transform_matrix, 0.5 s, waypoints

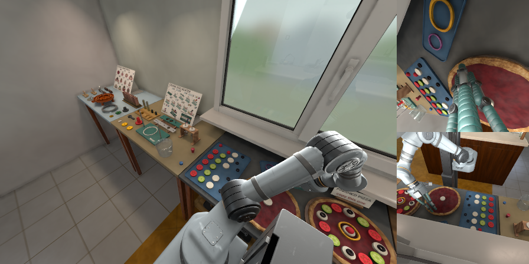R -65 -518 71, 50 -20 -84, -86 -21 -46, 18. Base. Camera -4 104 761, 51 -59 -63, -76 -65 0
matrix: 0.082 -0.865 0.496 -0.065 -0.957 -0.208 -0.204 -0.518 0.279 -0.458 -0.844 0.071; gripper: 0.018
base: 0.000 0.000 0.000

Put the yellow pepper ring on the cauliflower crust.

matrix: -0.467 -0.673 0.573 -0.070 -0.861 0.199 -0.468 -0.592 0.201 -0.712 -0.672 0.065
